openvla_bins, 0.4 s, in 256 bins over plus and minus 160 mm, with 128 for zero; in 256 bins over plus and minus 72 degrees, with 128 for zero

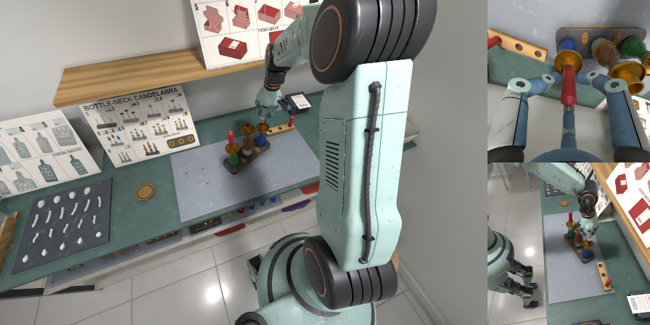R 88 -199 752, -7 47 88, -98 14 -15, 27, tips 0 -21 146, 18 11 146, -18 11 146. Base. Head -20 57. Camera 746, 0 -54 -84

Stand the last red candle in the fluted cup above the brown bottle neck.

134 106 99 128 128 128 56 128 128 128 128 128 128 128 128 128 128 128 128 128 128
